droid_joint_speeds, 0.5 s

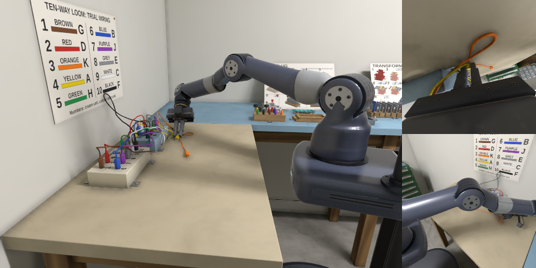R joints 25 85 21 37 106 57, 629 -122 17, -19 73 -65, -98 -18 9, 11. Torso joints 535. Base. Camera 193 771 349, 33 -89 -32, -94 -35 -1

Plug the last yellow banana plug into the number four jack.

[0.05, -0.41, 0.32, -0.07, -0.25, -0.27, 1.00, 0.000, 0.000, 0.000, 0.000]
